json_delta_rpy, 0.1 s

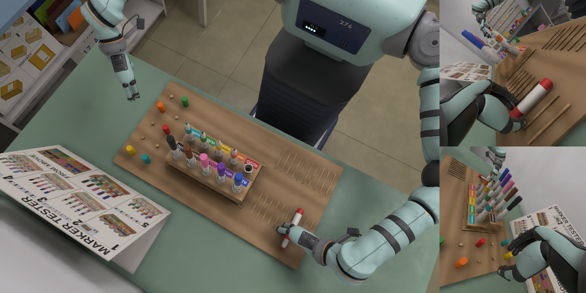R 514 -364 180, 0 0 -100, 69 72 0, 30, tips 13 18 105, 18 61 106, 4 61 105. L 595 192 25, 1 -17 -98, -5 98 -17, 25, tips 13 -21 104, 18 -59 106, 3 -59 105. Base. Camera 747 77 922, -28 -20 -94, -54 84 -2

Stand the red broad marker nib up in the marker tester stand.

{"left": {"grip": 0.22, "thumb": {"thumb_x": 0.0, "thumb_y": -3.0, "thumb_z": 0.1}, "index": {"index_x": 0.0, "index_y": 2.0, "index_z": 0.0}, "middle": {"middle_x": 0.0, "middle_y": 2.0, "middle_z": 0.0}}}
